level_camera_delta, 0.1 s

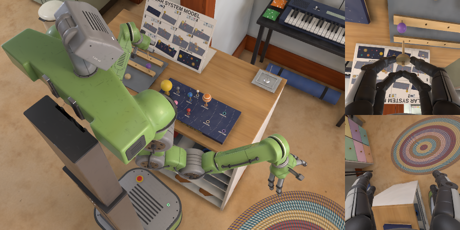R 398 1184 441, 42 91 -3, -68 29 -67, 126, tips 18 -74 147, 18 74 147, -18 74 147, -18 -74 147. L -162 1216 1144, 23 85 47, -89 0 45, 25, tips 18 22 146, 18 -19 146, -18 -4 145, -18 5 145. Base. Camera 2260, -3 85 52, 100 3 0

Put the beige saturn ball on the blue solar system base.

R500500500 L542483467499514499486t500478490i500532484m500528482r500471482 B500500500
